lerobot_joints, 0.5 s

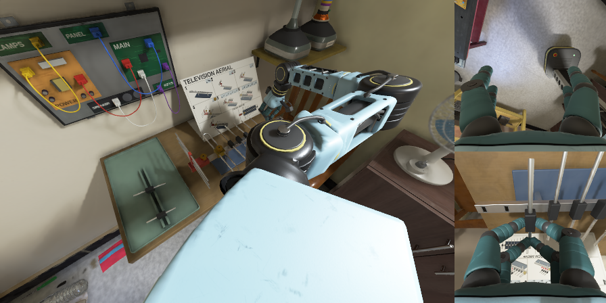R joints 86 132 -101 93 95 -65 -100, 153 -692 930, 18 -10 -98, 51 86 1, 9, tips 19 -12 129, 19 13 130, -19 5 130, -19 -4 130. L joints -67 77 94 122 100 -115 110, 303 439 1112, 0 0 -100, 0 -100 0, 112, tips 19 66 131, 19 -66 131, -19 -66 131, -19 66 131. Torso joints 723. Base. Head -66 52. Camera 81 -70 1417, 25 -56 -79, -91 -41 0
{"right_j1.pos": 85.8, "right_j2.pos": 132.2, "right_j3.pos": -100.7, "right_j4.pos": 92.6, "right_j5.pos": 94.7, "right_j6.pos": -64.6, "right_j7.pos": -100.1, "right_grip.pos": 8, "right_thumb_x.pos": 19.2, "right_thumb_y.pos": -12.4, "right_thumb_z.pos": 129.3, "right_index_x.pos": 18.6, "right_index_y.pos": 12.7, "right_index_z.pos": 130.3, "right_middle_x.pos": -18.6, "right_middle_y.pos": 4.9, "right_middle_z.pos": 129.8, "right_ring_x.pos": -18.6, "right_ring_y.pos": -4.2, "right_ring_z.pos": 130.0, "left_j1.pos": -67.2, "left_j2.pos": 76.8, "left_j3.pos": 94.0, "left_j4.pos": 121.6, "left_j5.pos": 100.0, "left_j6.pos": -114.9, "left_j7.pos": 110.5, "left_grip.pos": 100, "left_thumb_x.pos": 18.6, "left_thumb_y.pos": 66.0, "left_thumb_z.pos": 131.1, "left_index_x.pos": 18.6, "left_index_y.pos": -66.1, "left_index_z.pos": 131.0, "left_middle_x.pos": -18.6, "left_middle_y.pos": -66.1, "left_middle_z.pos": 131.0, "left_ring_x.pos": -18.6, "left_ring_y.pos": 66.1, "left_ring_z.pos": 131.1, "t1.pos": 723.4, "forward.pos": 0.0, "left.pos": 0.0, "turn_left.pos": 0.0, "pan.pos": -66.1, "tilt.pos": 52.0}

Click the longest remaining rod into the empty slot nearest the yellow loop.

{"right_j1.pos": 85.9, "right_j2.pos": 131.7, "right_j3.pos": -101.8, "right_j4.pos": 92.0, "right_j5.pos": 94.4, "right_j6.pos": -63.5, "right_j7.pos": -100.5, "right_grip.pos": 0, "right_thumb_x.pos": 19.1, "right_thumb_y.pos": 14.5, "right_thumb_z.pos": 113.3, "right_index_x.pos": 18.6, "right_index_y.pos": -28.3, "right_index_z.pos": 98.3, "right_middle_x.pos": -18.6, "right_middle_y.pos": -32.2, "right_middle_z.pos": 96.5, "right_ring_x.pos": -18.6, "right_ring_y.pos": 32.9, "right_ring_z.pos": 95.7, "left_j1.pos": -67.2, "left_j2.pos": 76.8, "left_j3.pos": 94.0, "left_j4.pos": 121.6, "left_j5.pos": 100.0, "left_j6.pos": -114.9, "left_j7.pos": 110.5, "left_grip.pos": 100, "left_thumb_x.pos": 18.6, "left_thumb_y.pos": 66.0, "left_thumb_z.pos": 131.1, "left_index_x.pos": 18.6, "left_index_y.pos": -66.1, "left_index_z.pos": 131.0, "left_middle_x.pos": -18.6, "left_middle_y.pos": -66.1, "left_middle_z.pos": 131.0, "left_ring_x.pos": -18.6, "left_ring_y.pos": 66.1, "left_ring_z.pos": 131.1, "t1.pos": 723.4, "forward.pos": 0.1, "left.pos": 0.1, "turn_left.pos": 0.0, "pan.pos": -66.0, "tilt.pos": 52.0}
